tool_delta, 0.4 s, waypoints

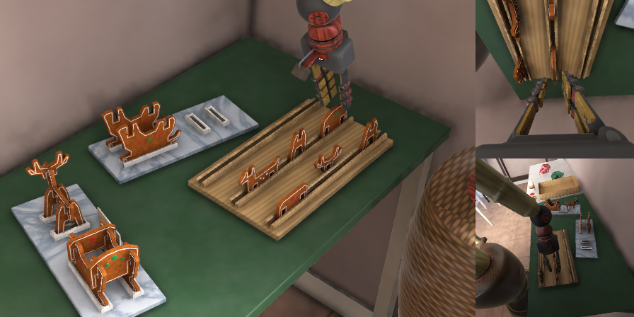R 238 892 1322, 25 92 29, -76 0 65, 32. Camera 997, 2 63 78, 100 -4 0

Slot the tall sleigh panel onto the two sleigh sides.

R508501517500499500500
